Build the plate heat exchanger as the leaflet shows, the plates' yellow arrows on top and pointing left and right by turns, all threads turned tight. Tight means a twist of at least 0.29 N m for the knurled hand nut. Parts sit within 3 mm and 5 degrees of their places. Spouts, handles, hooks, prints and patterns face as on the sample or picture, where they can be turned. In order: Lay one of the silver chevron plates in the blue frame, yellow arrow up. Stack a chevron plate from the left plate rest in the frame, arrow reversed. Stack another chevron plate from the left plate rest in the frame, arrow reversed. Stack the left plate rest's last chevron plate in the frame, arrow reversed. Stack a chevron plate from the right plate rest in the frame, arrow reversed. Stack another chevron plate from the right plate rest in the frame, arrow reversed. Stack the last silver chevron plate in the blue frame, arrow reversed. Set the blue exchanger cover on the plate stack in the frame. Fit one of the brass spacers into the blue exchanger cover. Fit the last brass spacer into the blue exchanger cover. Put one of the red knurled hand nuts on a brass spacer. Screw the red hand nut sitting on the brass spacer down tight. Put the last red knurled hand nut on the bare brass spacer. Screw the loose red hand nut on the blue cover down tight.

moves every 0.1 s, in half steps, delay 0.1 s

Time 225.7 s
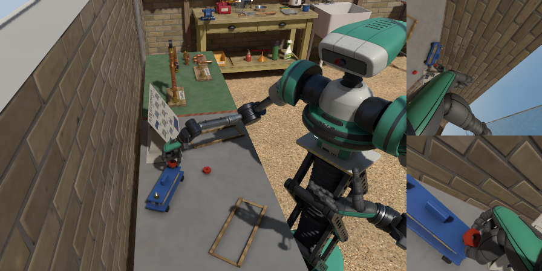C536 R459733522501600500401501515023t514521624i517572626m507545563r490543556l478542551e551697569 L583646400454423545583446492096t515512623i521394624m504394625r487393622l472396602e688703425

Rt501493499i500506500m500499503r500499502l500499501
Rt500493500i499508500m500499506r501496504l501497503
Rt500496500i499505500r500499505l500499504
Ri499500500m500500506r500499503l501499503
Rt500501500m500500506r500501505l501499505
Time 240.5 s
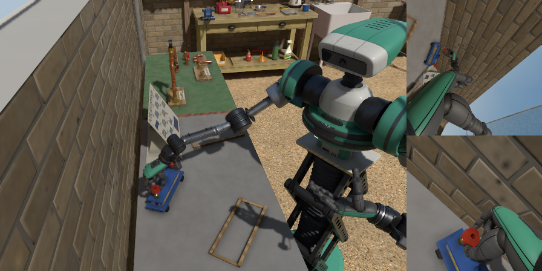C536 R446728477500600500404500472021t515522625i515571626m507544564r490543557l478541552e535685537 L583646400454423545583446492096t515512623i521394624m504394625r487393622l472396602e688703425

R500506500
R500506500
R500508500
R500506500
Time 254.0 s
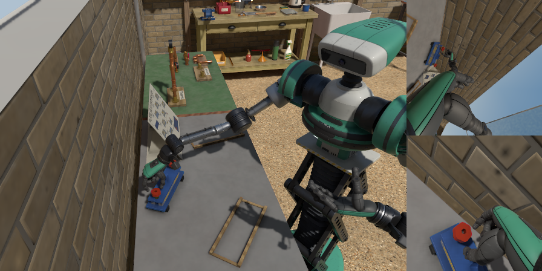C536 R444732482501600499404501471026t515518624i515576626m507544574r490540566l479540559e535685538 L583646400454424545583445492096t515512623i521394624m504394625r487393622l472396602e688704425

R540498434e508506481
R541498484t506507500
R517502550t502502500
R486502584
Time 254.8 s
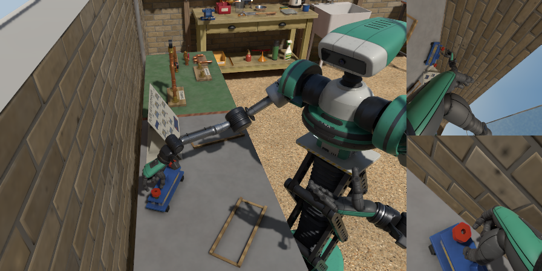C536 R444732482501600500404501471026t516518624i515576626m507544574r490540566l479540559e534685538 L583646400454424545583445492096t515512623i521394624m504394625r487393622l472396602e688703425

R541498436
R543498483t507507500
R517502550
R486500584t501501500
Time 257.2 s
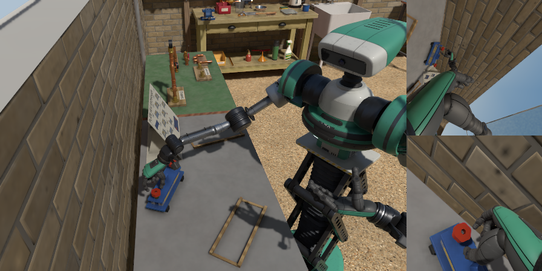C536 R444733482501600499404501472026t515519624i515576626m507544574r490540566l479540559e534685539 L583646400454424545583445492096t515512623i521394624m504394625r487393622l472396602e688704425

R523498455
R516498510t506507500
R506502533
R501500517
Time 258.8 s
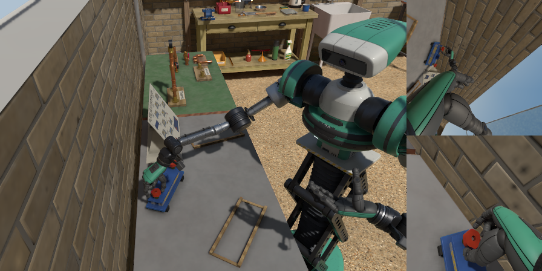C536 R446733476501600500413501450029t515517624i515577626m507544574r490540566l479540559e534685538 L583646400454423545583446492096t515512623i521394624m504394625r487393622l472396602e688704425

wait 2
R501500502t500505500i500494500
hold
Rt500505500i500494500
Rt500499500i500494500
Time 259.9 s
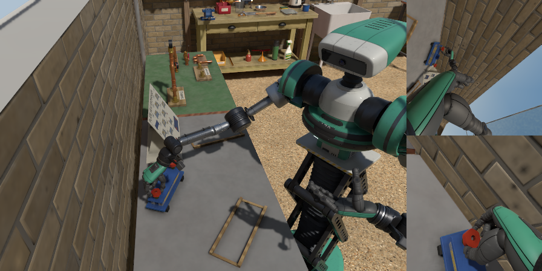C536 R446733476501600500413501450020t515521624i515568625m507544573r490540565l479540559e534685538 L583646400454423545583445492096t515512623i521394624m504394625r487393622l472396602e688704425

R501498502500532500500t504545481i508458478m500500497r500500497
R500498500500540500500t504541483i507461481m500500497r500500497l501501498
R500498500500542500500t504534488i505467486m500500497r500500497l500500498
R500498503500544500500t506526492i504474491m500500497r500500497l500500498
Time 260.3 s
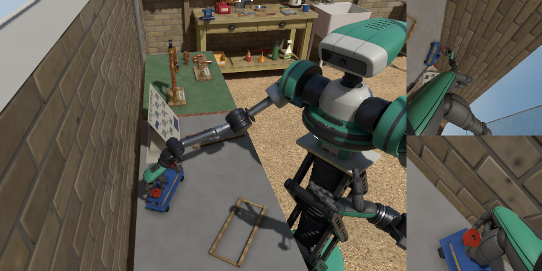C536 R446733476501600500407501464018t513523624i516568625m507544570r490540562l479540556e535686537 L583646400454423545583446492096t515512623i521394624m504394625r487393622l472396602e688704425

R500498503500544500500i503475491m500500497l500500498
R500498503500542500500t508530490i502471488m500500497r500501497l500501498
R501498502500542500500t508535488i503466486m500500497l500501498
R501498502501542502500t507539485i507463483
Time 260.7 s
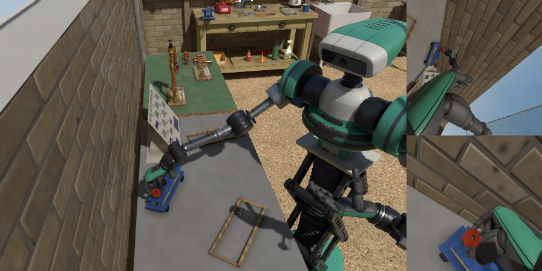C536 R446733476501600499400501494019t513522624i517568625m507544566r491540559l479540553e536685532 L583646400454423545583446492096t515512623i521394624m504394625r487393622l472396602e688704425

R501498502503542500500t506543482i508460480m500501498r499501499l500501499
R501498502502542499500t507544480i509458478
R500498503500544500500r499501499
R500498503500544500500i508458478r500502499
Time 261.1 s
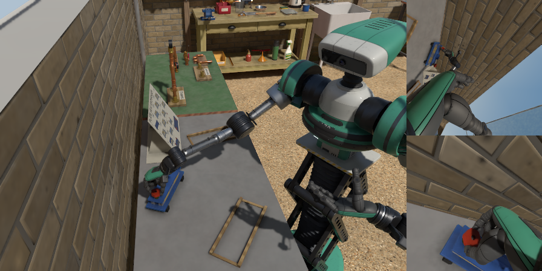C536 R446733476501600500404501527019t515523624i515568625m507545563r490541557l478542551e536682524 L583646400454423545583446492096t515512623i521394624m504394625r487393622l472396602e688704425

R500498503500540500500
R501498502500524500500
R501498502501510502500
hold
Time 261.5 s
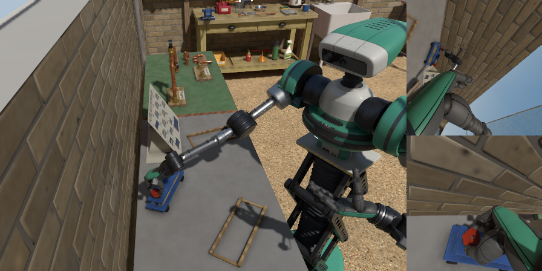C536 R446733477501600499414501551019t515523624i516568625m507545563r490543556l478542551e535676516 L583646399454423545583446492096t515512623i521394624m504394625r487393622l472396602e688704425

hold
R500498503500508500500
R500498503500518500500
R498498501500520500500
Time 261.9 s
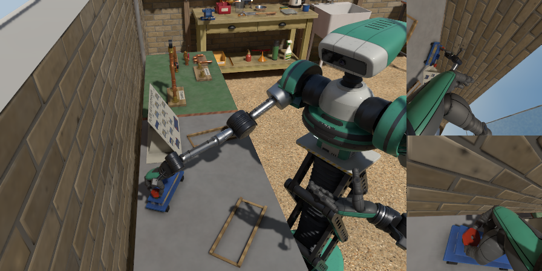C536 R446733477501600500416501554019t515523624i516568625m507545563r490543556l478542551e535675515 L583646400454423545583446492096t515512623i521394624m504394625r487393622l472396602e688704425

R498498501500520500500
R500496503500514500500e498416447
hold
R503498503
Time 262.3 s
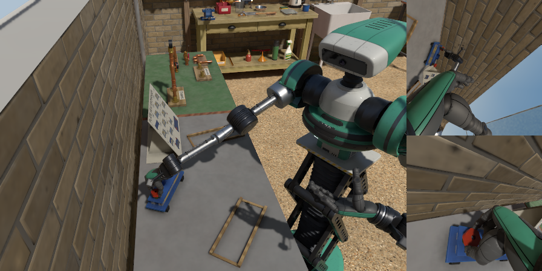C536 R446733476501600500423501564019t514523624i516568625m507545563r490543556l478542551e534663506 L583646400454423545584446492096t515512623i521394624m504394625r487393622l472396602e688703425

R501498504500502500500
hold
hold
Rt504524493i503477492
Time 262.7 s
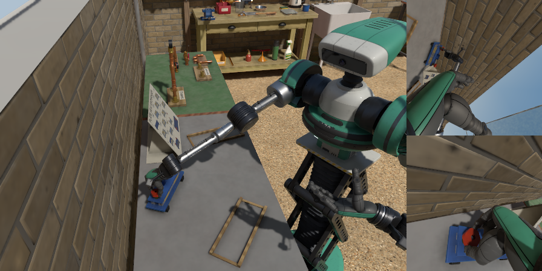C536 R446733477501600500424501565019t515522624i516568625m507545563r490543556l478542551e535659504 L583646399454423545583445492096t515512623i521394624m504394625r487393622l472396602e688703425

Rt499500500i500499500
Rt500499500i500501500
R501498502t500499500i500502500
Ri500502500
Rt500499499i500503500
Rt500493499i500508500m500499504r500498504l500498502
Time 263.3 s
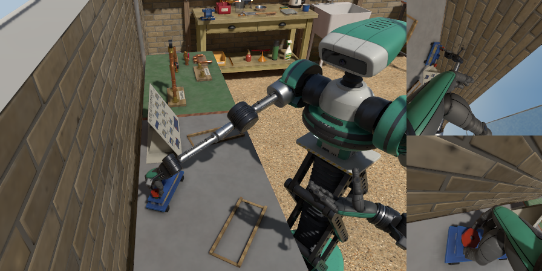C536 R446733477501600500424501565024t515519624i516570625m507545563r490543556l478542551e535660505 L583646400454423545583446492096t515512623i521394624m504394625r487393622l472396602e688703425

Rt500494500i499506500m500499506r500499503l501498503
Rt500497500m499500507r500498507l500498506
Rt500501501m499500506
Rt500503500m500500505r500500504
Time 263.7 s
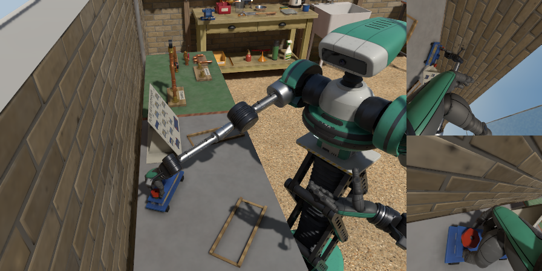C536 R446733477501600500424501565032t515513624i515577625m507544568r490541560l479540555e535660505 L583646400454423545583446492096t515512623i521394624m504394625r487393622l472396602e688703425

Rm500500504r500500502l501500502
Rr500500502
Rm500500501l501500502
R497500497500496500500l500500501e498528517
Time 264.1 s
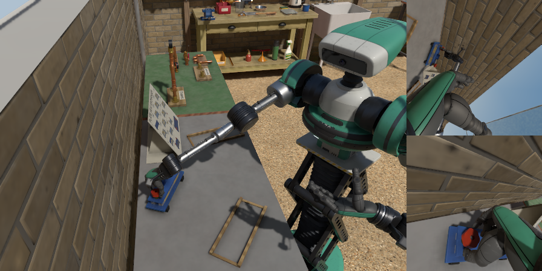C536 R446733477501600500424501565029t515516624i515577625m506544574r490541565l479539558e535660505 L583646400454423545583446492096t515512623i521394624m504394625r487393622l472396602e688703425

R499500498500488500500e497574547
R500502500500480500500
R500500503500478500500
R500498500500478500500
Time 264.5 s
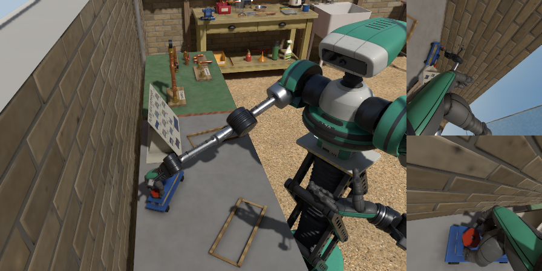C536 R446733477501600500419501559029t515516624i515577625m506544574r490541565l479539559e534671512 L583646400454423545583445492096t515512623i521394624m504394625r487393622l472396602e688703425

R502498499500480500500r500499501
R502498499500480500500
R500500500500476500500e507530525
R499500498499458498500
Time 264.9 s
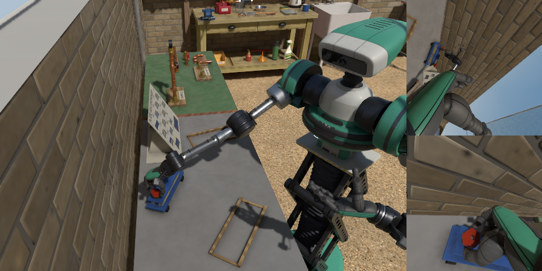C536 R446733477501600500411501546029t515516624i515577625m506544574r490540566l479539559e535677518 L583646400454423545583446492096t515512623i521394624m504394625r487393622l472396602e688703425

R500502500499436498500
R500500500498422501500
R501500502498420501500
R502498499500420500500
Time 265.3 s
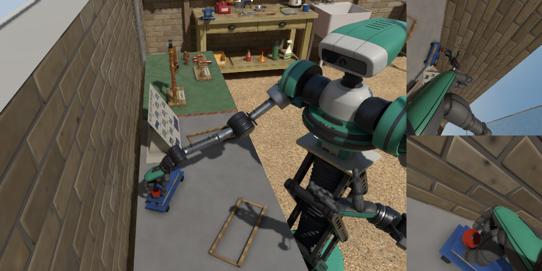C536 R446733476501600500400501507029t515516624i515577625m506544574r490540566l479539559e536685528 L583646400454423545583446492096t515512623i521394624m504394625r487393622l472396602e688703425

R500498497500422500500
R499500498498448501500
R498500501497478500500
hold
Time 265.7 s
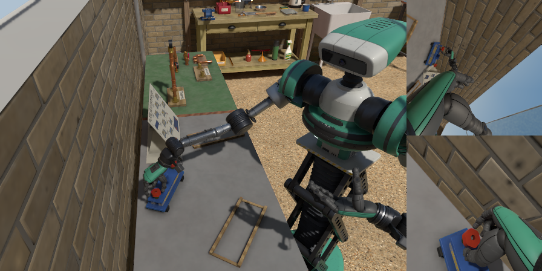C536 R446733476501600501408501460029t515516624i515577625m506544574r490540566l479539559e536686536 L583646400454423545583446492096t515512623i521394624m504394625r487393622l472396602e688703425

hold
R500500500t500502500i500498500
Rt500504500i500495500
Rt500504500
R500500500t500504500i500495500
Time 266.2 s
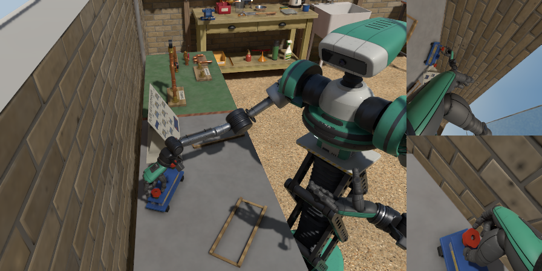C536 R446733476501600500410501456027t515518624i515575625m506544574r490540566l479539559e535686537 L583646400454423545583446492096t515512623i521394624m504394625r487393622l472396602e688703425

Rt500499500i500495500
Ri500495500
Rt500501500i500499500
Rt501516497i502485496m500500499r500501498l500500499
Rt503531492i504472490m500500497r500500497l501500497
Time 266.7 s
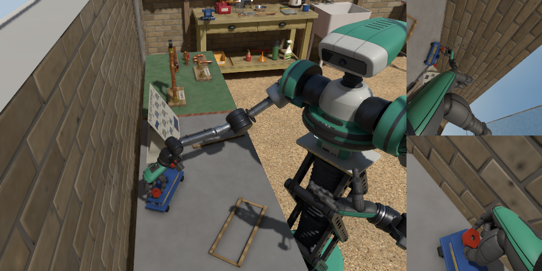C536 R446733476501600500410501456024t515519624i515570626m506544574r490540566l479539559e535686537 L583646400454423545583446492096t515512623i521394624m504394625r487393622l472396602e688703425

Rt503533490i505469488r500500497
Rt503534488i505467486m500500497r500500497l501501497
Rt503534488i506467486m500500497r500500497
Rt503535487i506466485m500500497r500500497l500500498
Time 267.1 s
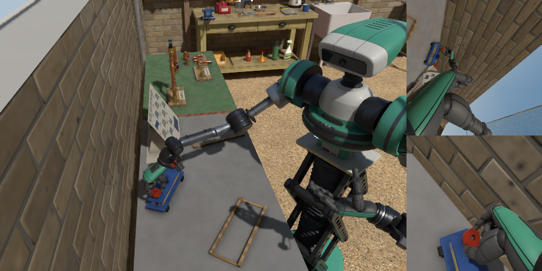C536 R446733476501600500410501456019t515522624i515568625m506544571r490540563l479539556e535686537 L583646400454423545583446492096t515512623i521394624m504394625r487393622l472396602e688703425

Rt503538485i505462482m500500497r500500497l500500498
Rt504542482i506459479m500500497l500500498
Rm500500497r500501497l500501498
R500500497500500500500m500500497l500501498
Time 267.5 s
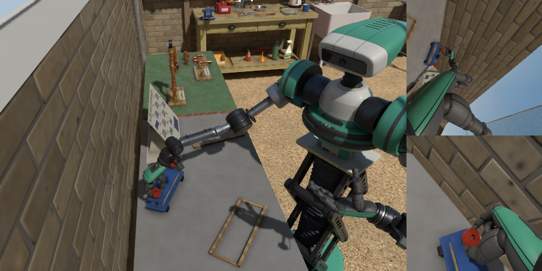C536 R446733476501600500410501456019t516523624i516569625m506544567r491540559l479540554e535686537 L583646400454423545583446492096t515512623i521394624m504394625r487393622l472396602e688703425

R499500498500508500500m500500497
R500500500500518500500m500501498r499501499l500501499
R500500500500524500500
R499500498500524500500
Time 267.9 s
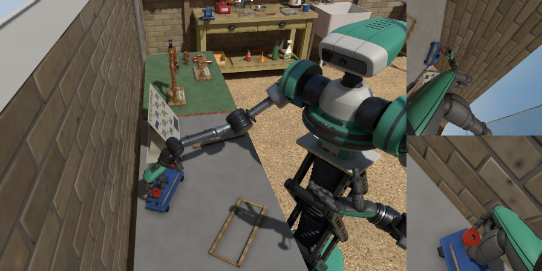C536 R446733476501600500408501462019t514523624i516569625m506544563r490541557l478541552e536686536 L583646400454423545584446492096t515512623i521394624m504394625r487393622l472396602e688703425

R498500501500524500500r500501499
R498500501501524502500t509541482l500500499
R498500501501524502500
R498498501500526500500t512541482r500501499
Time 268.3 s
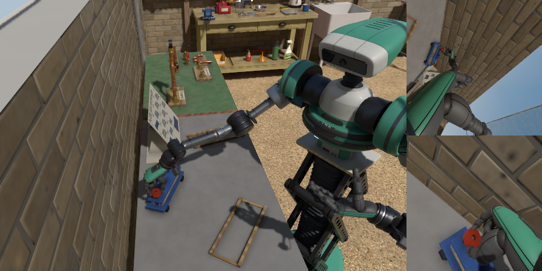C536 R446733476501600499402501478018t510523624i517568625m506545563r490542556l478542551e536687534 L584646400454423545584446492096t515512623i521394624m504394625r487393622l472396602e688703425

R498498501500526500500
R498500501500524500500
R498498501500524500500
R498498501502524499500
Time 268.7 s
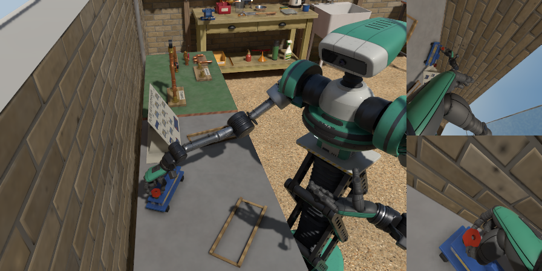C536 R446733476501600499400501496019t512523624i517568625m506545563r490543556l478542550e537686531 L583646400454423545583446492096t515512623i521394624m504394625r487393622l472396602e688703425

R498500501502526499500t512542481
R498498501500526500500
R498498501500524500500
R498498501501524502500
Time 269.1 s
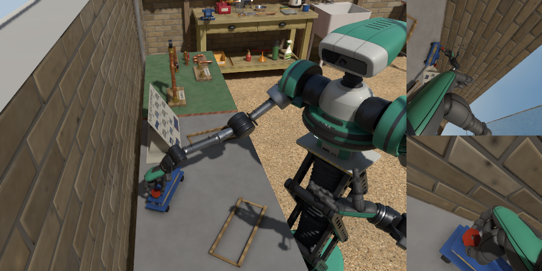C536 R446733476501600500401501513019t513523624i517568625m506545563r490543556l478542550e537685527 L583646400454423545584446492096t515512623i521394624m504394625r487393622l472396602e688703425

R500498500501524502500
R500498500500524500500
R498498501500526500500
R498498501500526500500
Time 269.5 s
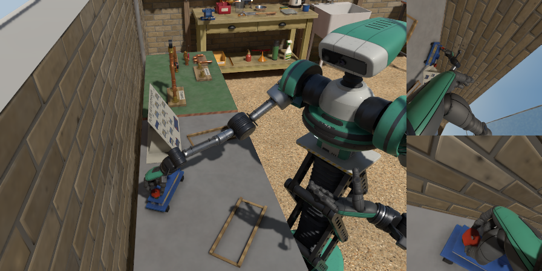C536 R446733477501600500405501530019t514523624i517568625m506545563r490543556l478542550e536683523 L583646400454423545583446492096t515512623i521394624m504394625r487393622l472396602e688703425

R498498501500524500500
R498498501500524500500
R500498500500516500500t511542481i506460480
hold
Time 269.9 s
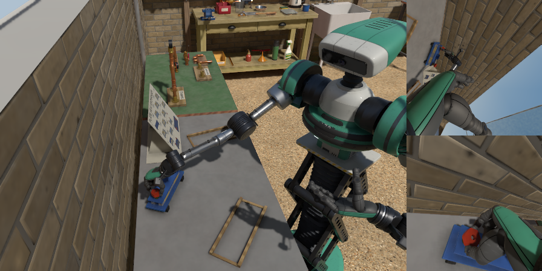C536 R446733477501600500410501544019t514523624i517568625m506545563r490543556l478542550e536678517 L583646400454423545584446492096t515512623i521394624m504394625r487393622l472396602e688703425

hold
hold
R498498501500508500500
R497498500500516500500
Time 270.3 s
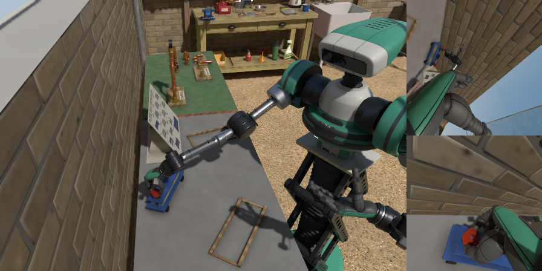C536 R446733477501600500412501548019t518523624i515568625m506545563r490543556l478542550e536677516 L583646400454423545583446492096t515512623i521394624m504394625r487393622l472396602e688703425

R499498498501520502500t506542481i508461481
R499498498501520502500
R499500498500520500500
R501498502500518500500e496432460
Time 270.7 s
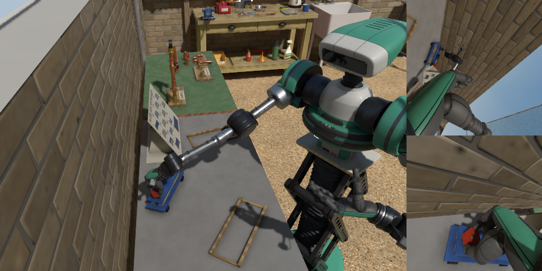C536 R446733477501600500418501557019t518523624i515568625m506545563r490543556l478542550e535671511 L584646400454423545584446492096t515512623i521394624m504394625r487393622l472396602e688703425

R501498502500512500500
R500498503
Rt505542481
hold
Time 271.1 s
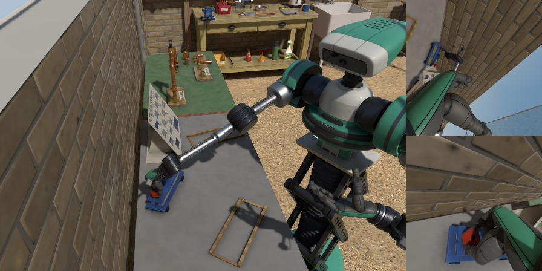C536 R446733477501600500424501565019t518523624i515568625m506545563r490543556l478542550e534662506 L583646400454423545583446492096t515512623i521394624m504394625r487393622l472396602e688703425

Rt504533489i506469488
Rt501512497i501489497
Rt500499500i500501500
Ri500501500
Rt501499500i500502500
Rt501499500i500502500
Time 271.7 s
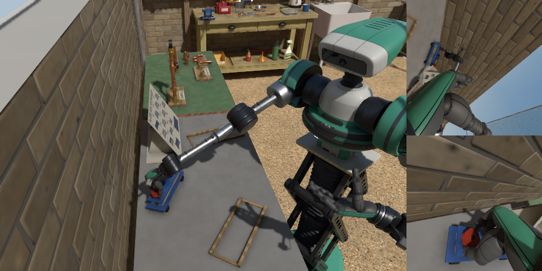C536 R446733477501600500424501565023t517520624i514570625m506545563r490543556l478542550e534662506 L583646400454423545583446492096t515512623i521394624m504394625r487393622l472396602e688703425

Rt500495499i500505500m500500502r500499501l500499501
Rt499494499i501507500m500499506r500499502l501497503
Rt498496500i500504500m500500506r500499505l500499504
Rt498500500i500502500m500500506r500499504l501499503
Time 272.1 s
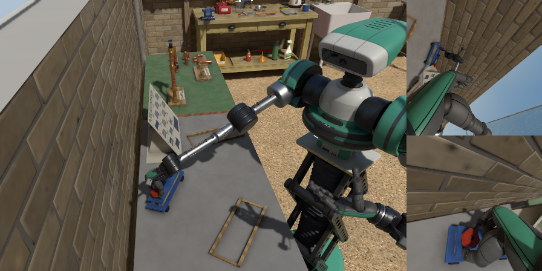C536 R446733477501600500424501565029t517516624i515575625m506544565r490542557l478540552e534662506 L583646400454423545583446492096t515512623i521394624m504394625r487393622l472396602e688703425

Rm500500505r500499506l501500506
Rt499502500m500499504r500499505
Rm500499503r500499505
Rr500500502
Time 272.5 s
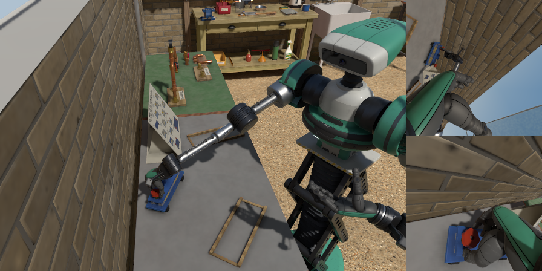C536 R446733477501600500424501565030t515516624i515577625m506544573r490540564l479539559e534662506 L583646400454423545583446492096t515512623i521394624m504394625r487393622l472396602e688703425

R499500498500498500500r500500501l500500501e500508503
R497500497500488500500e498548530
R499500498500478500500
R500500500500472500500
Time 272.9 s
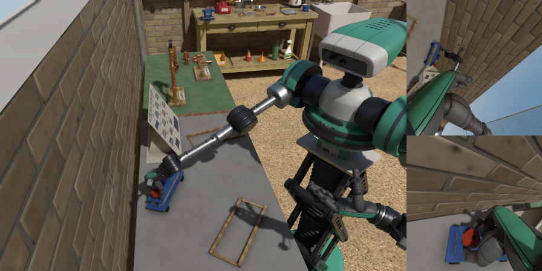C536 R446733476501600500422501563029t515516624i515577625m506543574r490540566l479539560e534666508 L583646400454423545583446492096t515512623i521394624m504394625r487393622l472396602e688704425

R500500503500472500500
R500500500500470500500
R502500499500470500500
R500500500500458500500
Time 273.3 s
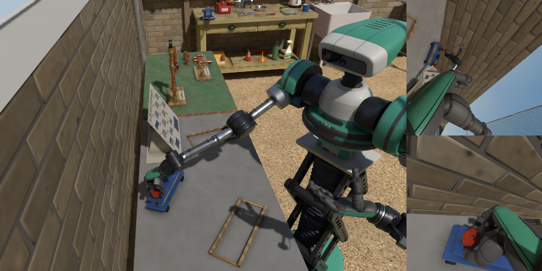C536 R446733477501600500411501545029t515516624i515577625m506543574r490540566l479539560e535677518 L583646400454424545583445492096t515512623i521394624m504394625r487393622l472396602e688703425

R499500498498434501500
R500500500500412500500
R503500500500404500500
R500498500497420500500
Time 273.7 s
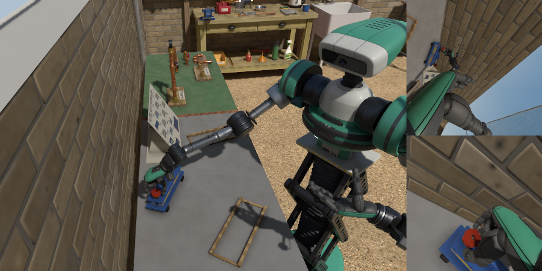C536 R446733476501600501400501494029t515516624i515577625m506543574r490540566l479539560e536685530 L583646400454423545583446492096t515512623i521394624m504394625r487393622l472396602e688703425

R499498498497456500500
hold
hold
hold
